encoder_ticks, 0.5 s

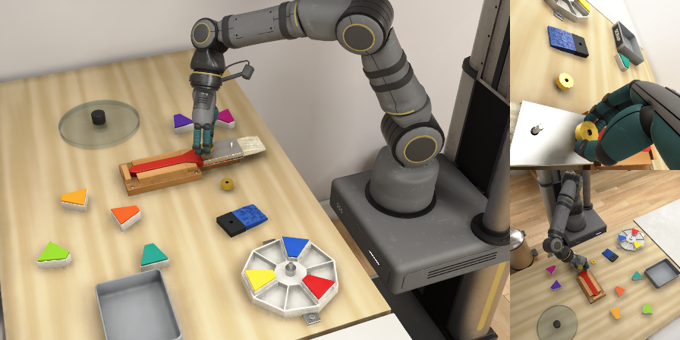R joints 13 20 -29 95 47 79 -113, 435 -152 48, 0 0 -100, 54 84 0, 19, tips 12 23 104, 18 55 105, 3 54 105. Torso joints 348. Base. Camera 716 878 843, -27 -73 -63, -94 35 0
2196,2275,1719,3131,2582,2944,767,19,12,23,104,18,55,105,3,54,105,348,0,0,2048

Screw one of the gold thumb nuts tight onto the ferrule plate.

2067,2008,1733,3426,2346,2400,1548,4,15,36,100,17,45,102,3,51,104,348,0,0,2048
